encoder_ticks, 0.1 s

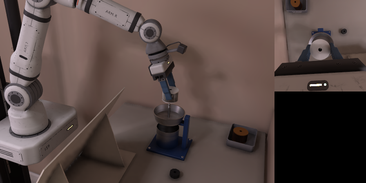R joints -14 15 99 -5 46 -165, 620 120 1067, 36 2 -93, 4 -100 -1, 55. Torso joints 442. Base. Camera 846 -726 1499, -35 83 -44, 92 39 1
1894,2215,3173,1988,2569,165,55,442,0,0,2048

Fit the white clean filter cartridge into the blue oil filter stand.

1893,2219,3185,1984,2551,168,51,443,0,0,2048
